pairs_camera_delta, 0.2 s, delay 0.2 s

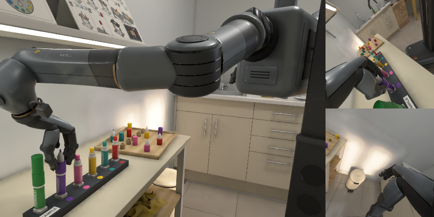R 441 -147 1301, -4 98 19, -70 -16 70, 96, tips 17 -13 122, 29 106 123, 6 107 125, -18 107 121. L -252 130 567, -4 98 18, -36 15 -92, 20, tips 17 -29 123, 25 -66 124, 6 -65 125, -13 -42 57. Base. Camera 358, 4 -98 -18

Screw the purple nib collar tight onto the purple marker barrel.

R: position x=+1 y=+0 z=+0 | L: position x=+1 y=+0 z=+0 rotation rx=+1.8 ry=-47.1 rz=-8.6 grip=+6 thumb thumb_x=+0 thumb_y=+3 thumb_z=+0 index index_x=+0 index_y=-2 index_z=+1 middle middle_x=+0 middle_y=-5 middle_z=+0 ring ring_x=+0 ring_y=+1 ring_z=+2 | base forward=+0 left=+0 turn_left=+0.0
